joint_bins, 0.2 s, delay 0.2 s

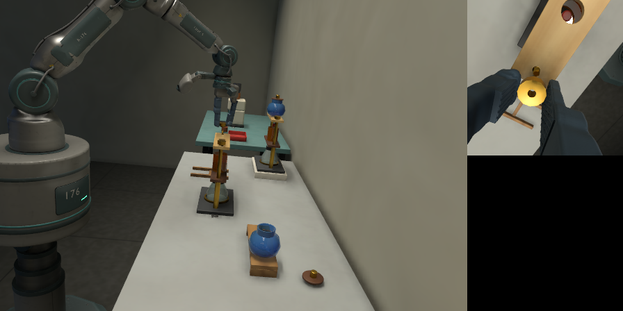R joints -42 35 87 0 59 -80, 477 409 285, 0 0 -100, -84 -54 0, 28. Torso joints 179. Base. Camera 886 -836 557, -25 92 -29, 95 29 10

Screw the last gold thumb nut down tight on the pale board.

129 128 128 128 128 127 46 128 128 128 128
